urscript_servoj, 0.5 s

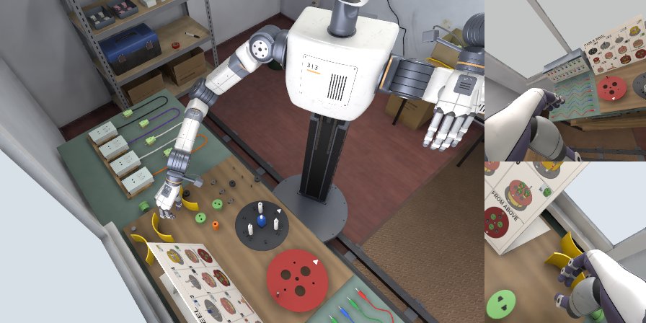R joints 15 46 -23 92 29 -56 31, 566 -381 100, 0 0 -100, 99 -14 0, 18, tips 15 31 124, 23 63 125, 6 63 125, -10 40 67, -21 39 59. L joints 129 88 -58 143 119 -110 60, 251 300 568, 0 0 -100, -100 0 0, 96, tips 15 12 123, 21 -106 124, 4 -106 125, -13 -107 122, -28 -104 102. Torso joints 825. Base. Camera 908 164 1177, -49 -32 -81, -46 89 -7
servoj([0.2542, 0.7942, -0.4021, 1.6037, 0.5028, -0.9773, 0.5474]) # right
rq_move(208) # right
set_thumb([0.015, 0.031, 0.124]) # right
set_index([0.023, 0.063, 0.125]) # right
set_middle([0.006, 0.063, 0.125]) # right
set_ring([-0.010, 0.040, 0.067]) # right
set_little([-0.021, 0.039, 0.059]) # right
servoj([2.2504, 1.5382, -1.0056, 2.4964, 2.0714, -1.9160, 1.0482]) # left
rq_move(0) # left
set_thumb([0.015, 0.012, 0.123]) # left
set_index([0.021, -0.106, 0.124]) # left
set_middle([0.004, -0.106, 0.125]) # left
set_ring([-0.013, -0.107, 0.122]) # left
set_little([-0.028, -0.104, 0.102]) # left
set_torso([0.825])
set_base([0.000, 0.000, 0.0000])

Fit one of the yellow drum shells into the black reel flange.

servoj([0.0291, 0.8989, -0.3219, 1.7756, 0.4927, -0.9310, 0.6327]) # right
rq_move(207) # right
set_thumb([0.015, 0.030, 0.124]) # right
set_middle([0.006, 0.063, 0.126]) # right
set_little([-0.021, 0.039, 0.060]) # right
servoj([2.2487, 1.5373, -1.0072, 2.4958, 2.0684, -1.9149, 1.0474]) # left
